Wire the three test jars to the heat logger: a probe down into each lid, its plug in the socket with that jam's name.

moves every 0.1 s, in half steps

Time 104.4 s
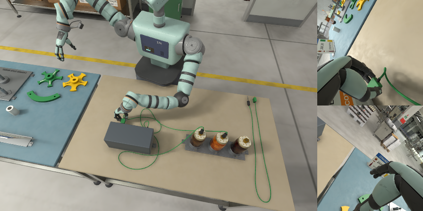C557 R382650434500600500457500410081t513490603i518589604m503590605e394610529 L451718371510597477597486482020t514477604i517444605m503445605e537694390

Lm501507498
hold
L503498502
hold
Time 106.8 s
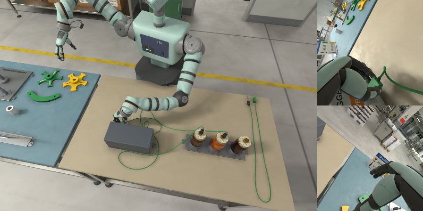C557 R382650434500600500457500410081t513490603i518589604m503590605e394610529 L450717364506597477597488477020t515477604i518444605m504445605e535692389

Lt499475490
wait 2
L504500498t499483495i499512497m500506498
L505500503t500496499i500503499m500502499
L505500503499500502500t500501500i500499500m500499500
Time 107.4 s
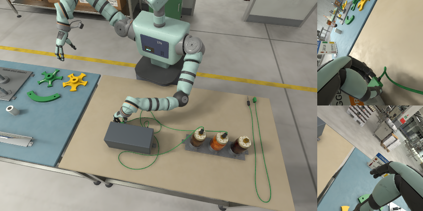C557 R382650434500600500457500410081t513490603i518589604m503590605e394610529 L450718365506597477597488478020t515477604i519444606m504445605e536692389

L506500506498500503500t500501500i500499500m500499500
L508500521496498510500t500501500i500498500m500498500
L514502535495494516500t500502500i500498500m500498500
L522502533495494516500t499507500i500493500m500493500
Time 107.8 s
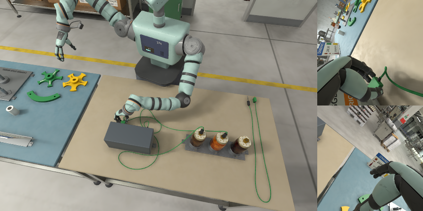C557 R382650434500600500457500410081t513490603i518589604m503590605e394610529 L452719368500597474598494480025t515479604i519441606m504443605e541697391

L527502521497496512500t498507500i499493500m500492500e535534519
L529502506499498506500i499495500
L525500497499500502500
L517498496t499501500
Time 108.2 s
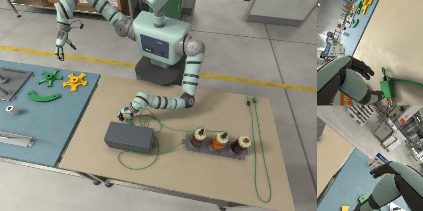C557 R382650434500600500457500410081t513490603i518589604m503590605e393610529 L456719371495596472598500482038t514486605i518435606m504435606e547702394

hold
L502496501
hold
hold
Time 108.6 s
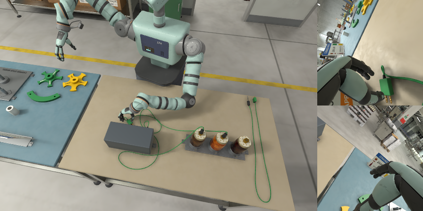C557 R382650434500600500457500410081t513490603i518589604m503590605e393610529 L458719370495596472598500482039t513486605i518435606m504435606e548702394

hold
L503496499
L503496495
L502498489
L501498487
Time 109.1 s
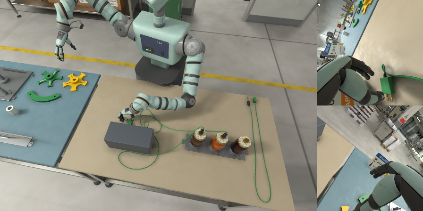C557 R382650434500600500457500410081t513490603i518589604m503590605e393610529 L457719369495596472598500482039t513486605i518435606m504435606e548701393

L500498486
L500498486
L503498488
L504496490
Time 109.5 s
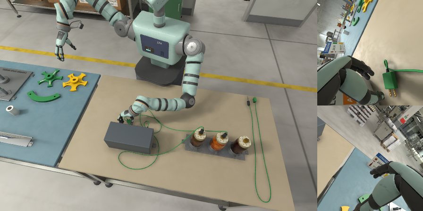C557 R382650434500600500457500410081t513490603i518589604m503590605e393610529 L457719366495596472598500482039t513486605i518435606m504435606e547700393

L503496492
L501498494
L503498495
L503498495
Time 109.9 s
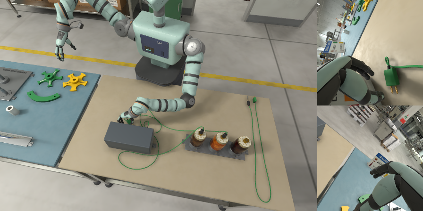C557 R382650434500600500457500410081t513490603i518589604m503590605e393610529 L457719364495596472598500482039t513486605i518435606m504435606e547700392

hold
hold
hold
L499496513t500499500i500501500m500501500
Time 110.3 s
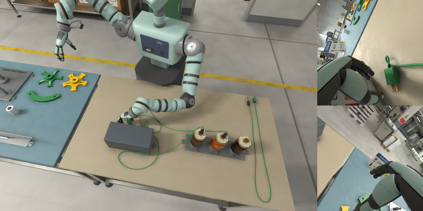C557 R382650434500600500457500410081t513490603i518589604m503590605e393610529 L457720363495596472598500482039t513486605i518435606m504435606e547700392

L496492526
L500474531
L504454531
L513436536502496501500
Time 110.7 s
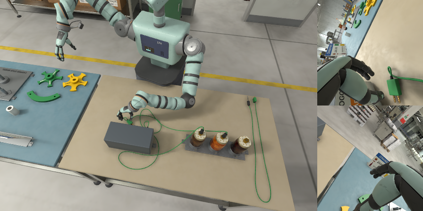C557 R382650434500600500457500410081t513490603i518589604m503590605e393610529 L457713370495596472598500482037t513486605i518436606m504435605e547699391

L518428539502490501500e502480485
L515448526503476499500e495486490
L506474509504460500500
L501490498504452500500
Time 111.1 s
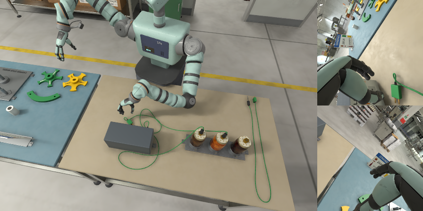C557 R382650434500600500457500410081t513490603i518589604m503590605e394610529 L459704375501597474600500505037t513486605i518436606m504436605e546696389

L499498494504450500500
L499502494504450500500
L500500496503450502500
L500500496503450502500
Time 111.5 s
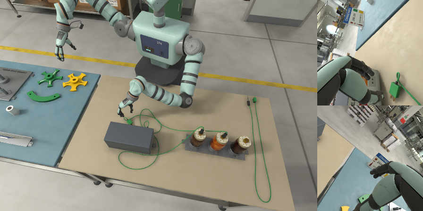C557 R382650434500600500457500410081t513490603i518589604m503590605e394610529 L459705373509597479591500543037t513486605i518436606m504436605e542695390

L500506493503452502500e469510516
L500530493502462501500
L500552496502472501500
L502548497499484502500
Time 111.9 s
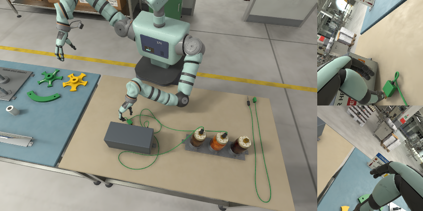C557 R382650434500600500457500410081t513490603i518589604m503590605e394610529 L458713372513598484576500565037t513486605i518436606m504436605e538699394

L503534499499494502500
L503518499
L503504499500500500500
hold
hold
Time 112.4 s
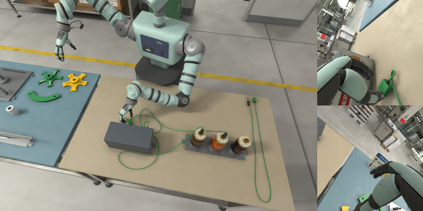C557 R382650434500600500457500410081t513490603i518589604m503590605e394610529 L458717372513598484575500566037t513486605i518436606m504436605e539701395

L502516501500500500500
L502536501
L503536502
L503528502
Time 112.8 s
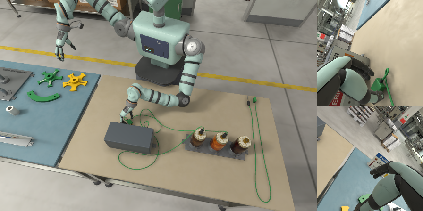C557 R382650434500600500457500410081t513490603i518589604m503590605e394610529 L458723372514598484575500566037t513486605i518436606m504436606e540703396

L502514501500498500500
hold
hold
hold
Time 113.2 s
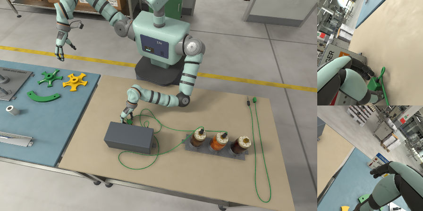C557 R382650434500600500457500410081t513490603i518589604m503590605e394610529 L458725372514598484574500567037t513486605i518436606m504436605e541704397

Lt499495500i500506500m500505500
hold
Lt500495500i500506500m500506500
Lt500496500i500506500m500506500
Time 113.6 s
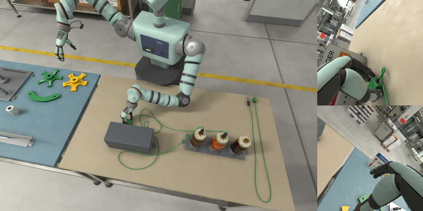C557 R382650434500600500457500410081t513490603i518589604m503590605e394610529 L458725372514598484574500567027t513481605i518442606m504441606e541704397

Lt500496500i500506500m500506500
Lt500496500i500507500m500506500
Lt500500499i500501500m500503500
Lt501489497i499507497m500503498
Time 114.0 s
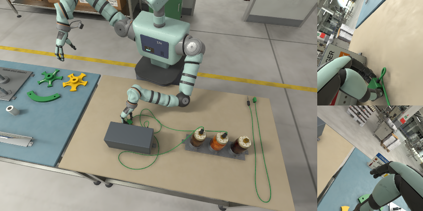C557 R382650434500600500457500410081t513490603i518589604m503590605e394610529 L458725372514598484574500567023t513481605i518446606m504446606e541704397

Lt502478493i499513495m500505497
Lt503471490i499518493m500508496
L503484502t503473490
L503464502
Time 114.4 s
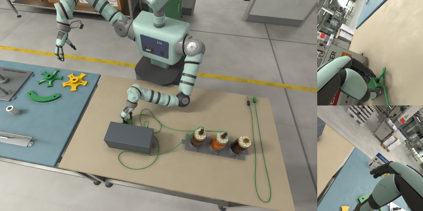C557 R382650434500600500457500410081t513490603i518589604m503590605e394610529 L458723372514598484574500567019t513478604i518446605m503446605e540703397

L501450506500510500500m500509497
L499446513497526498500i499518493e501474479
L498456522495538497500
L496472528495546497500
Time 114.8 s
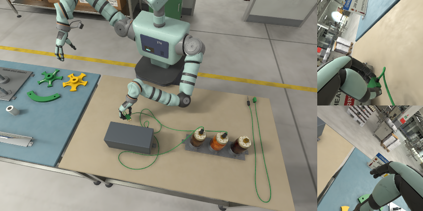C557 R382650434500600500457500410081t513490603i518589604m503590605e394610529 L457713375512597479587500549019t513478604i518446605m503445605e541699393

L495482530495548497500
L497484531495550497500
L497486531494550499500
L497490531494550499500
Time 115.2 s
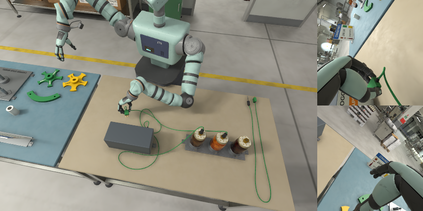C557 R382650434500600500457500410081t513490603i518589604m503590605e393610529 L456711382504595470599500512019t513478604i518446605m503445605e544697391

L495500516494546499500
L495518490494542499500
L493530470496532500500
L492534453497518501500
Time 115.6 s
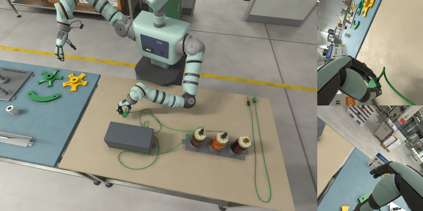C557 R382650434500600500457500410081t513490603i518589604m503590605e393610529 L453715378496594467599499484019t513478604i518446605m503445605e547696390

L495526452499508502500
L497512463
L499502478
hold
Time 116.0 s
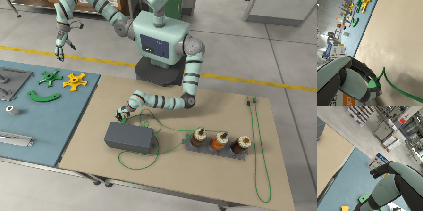C557 R382650434500600500457500410081t513490603i518589604m503590605e393610529 L452719371495594467598499482019t513478604i518446605m503445605e546696389

L502496501
hold
hold
L501498498
L501498494499500502500
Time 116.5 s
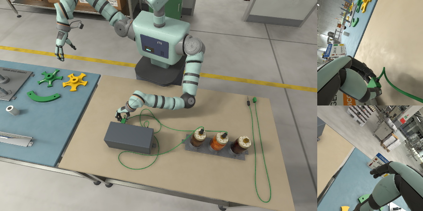C557 R382650434500600500457500410081t513490603i518589604m503590605e393610529 L452719370495594467598499482019t513478604i518446605m503445605e546696389

L501496491501500503500
L501496491501500503500
L500498493500500504500
L500498493
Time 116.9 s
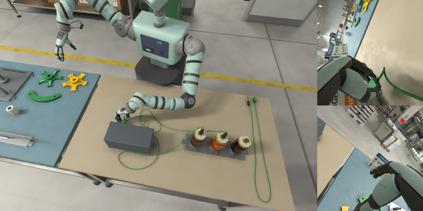C557 R382650434500600500457500410081t513490603i518589604m503590605e393610529 L451719368493594467598501482019t513478604i518446605m503445605e546696389

L501498491501500503500
L501496491
L501496491
L501496491
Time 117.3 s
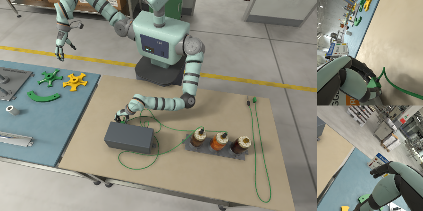C557 R382650434500600500457500410081t513490603i518589604m503590605e393610529 L451719366492594467598502482019t513478604i518446605m503445605e546695389

L501498491
L501498491
L501496491
L499496490
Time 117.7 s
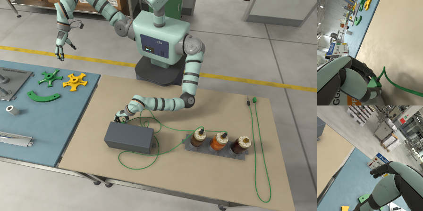C557 R382650434500600500457500410081t513490603i518589604m503590605e393610529 L450719365492594467598502482019t514478604i519446606m503446605e545695389

L501498487t500475491m501509496
L501498484
L501498487
hold
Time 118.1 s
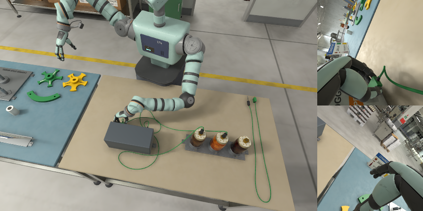C557 R382650434500600500457500410081t513490603i518589604m503590605e394610529 L450718363492594467598503482019t515478604i519446606m504446605e544694389

hold
L503500495t498487496i499510497m500504498
L504500500t501500500i500501500m500501500
Lt500501500i500499500m500499500
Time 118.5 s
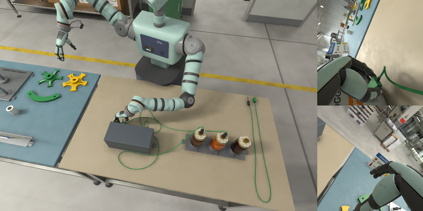C557 R382650434500600500457500410081t513490603i518589604m503590605e394610529 L450719363492594467598502482022t516479604i519445606m504445605e545694389

L504498500t500501500i500498500m500499500
L505498508500500500500t500501500i500498500m500498500
L507498516503500499500t500502500i500498500m500497500
L511496528507500497500t499508500i500491500m500491500
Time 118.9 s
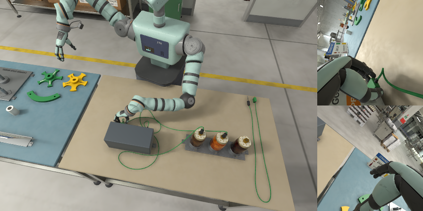C557 R382650434500600500457500410081t513490603i518589604m503590605e393610529 L451719365492595469598502482026t516481604i519442606m504442606e545695389

L513496536508500495500t498507500i499492500e504510505
L519498530505500496500t498505500i499494499m499494500
L526498519504500498500t498501500
L527498505
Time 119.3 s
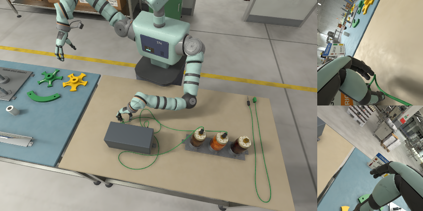C557 R382650434500600500457500410081t513490603i518589604m503590605e394610529 L455719371495596472598500482039t513487604i518435605m503435606e548696389

L525498497
L515498498
hold
L503496499
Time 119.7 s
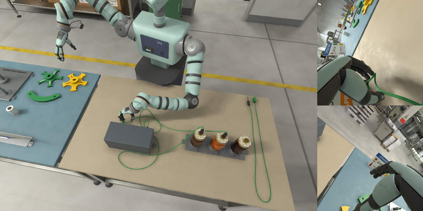C557 R382650434500600500457500410081t513490603i518589604m503590605e394610529 L457719370495596472598500482039t513487604i518435605m503435606e551697389

hold
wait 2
L503496499
L503496495
L502498489
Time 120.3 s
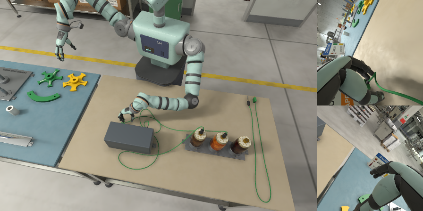C557 R382650434500600500457500410081t513490603i518589604m503590605e394610529 L457719370495596472598500482040t513487604i518435605m503434606e551696389

L500498486m500501499
L501498484
L502498482
L503498480
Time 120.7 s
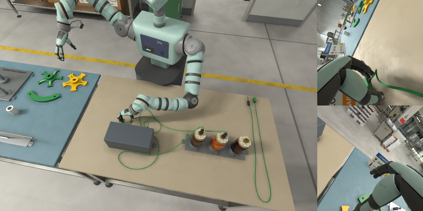C557 R382650435500600500457500410081t513490603i518589604m503590605e394610529 L457719368495596473598500481040t513487604i518435605m506434605e550695389

L503498480500498500500
L504500479
L505500477m496503500
L505500477m495504501
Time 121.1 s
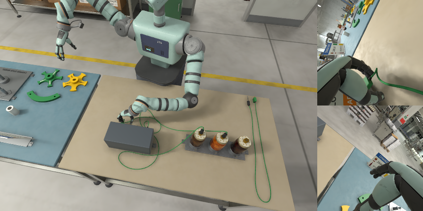C557 R382650435500600500457500410081t513490603i518589604m503590605e394610529 L457719367494596474598500480041t513487604i518434605m508433604e550695388

L503500476i499501501m494505501
Lm493506501
Li498503500
Lm492507500
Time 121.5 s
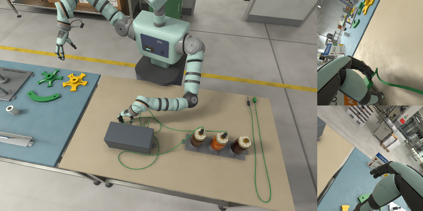C557 R382650435500600499457499410081t513490603i518589604m503590605e394610529 L457719367494596474598501479041t513487604i518434606m508432606e549695388

Lm492508499
Lm492508499
L507502474i499503499m492508499
L508504476m494508499
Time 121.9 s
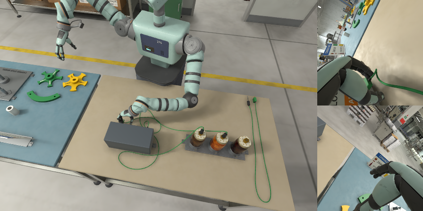C557 R382650435500600499457500410081t513490603i518589604m503590605e394610529 L457719366494596474598501479040t513487604i517435605m505433606e549695388

L507504474i500502500
L505504473m494509499
Li501503500
L504502472
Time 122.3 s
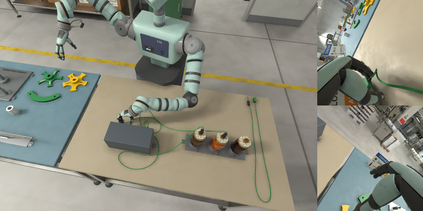C557 R382650436500600499457499410081t513490603i518589604m503590605e394610529 L456719366493596474598501479040t513487604i517435605m505433606e549695388

Lm493510498
L508502472
L508502472i501502500
Lm493510498
Lm493511498
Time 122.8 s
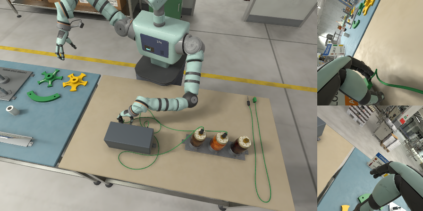C557 R382650435500600499457499410081t513490603i518589604m503590605e394610529 L456718366494596474598501479040t513487604i518435606m505433605e549694388

hold
L506504471
hold
L507504474t500499500i500503499m493508498
L505502492t500498500m497503500
L506500518t500493499i500505499m498503499
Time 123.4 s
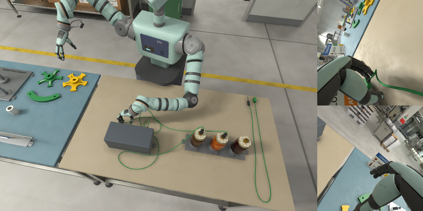C557 R382650435500600500457500410081t513490603i518589604m503590605e394610529 L457719367494596473598500480038t513485604i518436605m503433606e550695388

L505482534m500503499
L508456540t500494499i500505500m501504499
L514430546t500496500i500505500m501503500
L517418548t500495500i500504500m500503500
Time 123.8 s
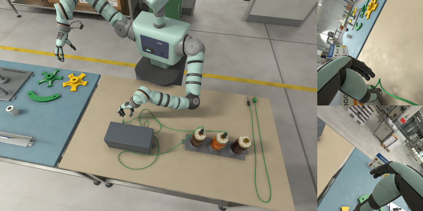C557 R382650434500600500457500410081t513490603i518589604m503590605e393610529 L459708375495596472598500482027t513479604i518442605m503437605e551692386

L514430535t500504501i500497501m500501501e499470483
L509452515e495478490
L505472503
L503486499
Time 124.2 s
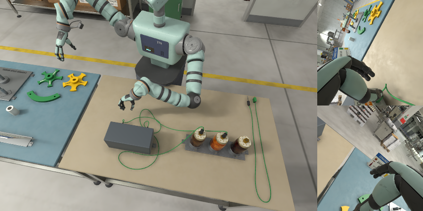C557 R382650434500600500457500410081t513490603i518589604m503590605e393610529 L460699378495596473598500482032t513482604i518438606m503438606e551687384

hold
hold
hold
hold
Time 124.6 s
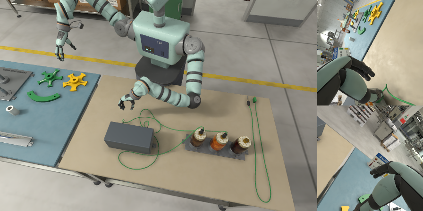C557 R382650434500600500457500410081t513490603i518589604m503590605e394610529 L460699379495596473598500482032t513483604i518438606m503438606e551686383

B500499502
B501493513
B503484530
B504476546
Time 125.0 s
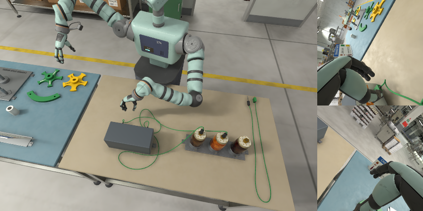C557 R383650427500600500463500407081t513490603i518589604m503590605e389610525 L464699377496596473599501489032t513483604i518438606m503438606e552686386

B505471557
B506469560
L499498502 B505471555
B504477544
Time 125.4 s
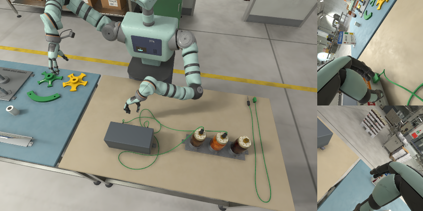C557 R380651411500600500478500403081t513490603i518589604m503590605e371610507 L468699374501596472600500504032t513483604i518438606m503438606e557687399

B502486527
B501495510
hold
hold
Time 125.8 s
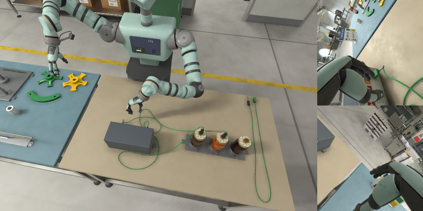C557 R382650406500600500482500402081t513490603i518589604m503590605e367609501 L472699373502596472600500509032t513483604i518438606m503438606e558687402

hold
hold
hold
hold
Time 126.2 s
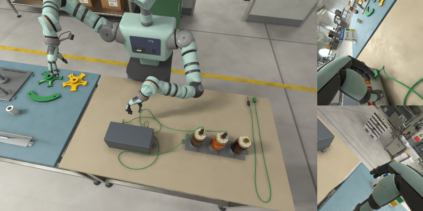C557 R381650406500600500482500402081t513490603i518589604m503590605e367610501 L471699373502596472600500509032t513483604i518438606m503438606e558686402

hold
hold
hold
L525494506500490500500
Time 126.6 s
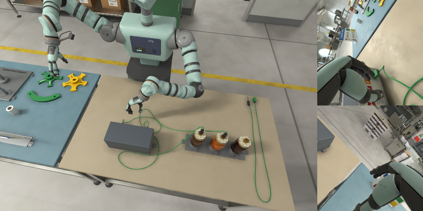C557 R382650406500600500482500402081t513490603i518589604m503590605e367610501 L472699373503596472599500510032t513483604i518438606m503438606e558687402

L550492510502480501500
L576488514503470502500
L593486518504462500500
L602486518504460500500e581486529
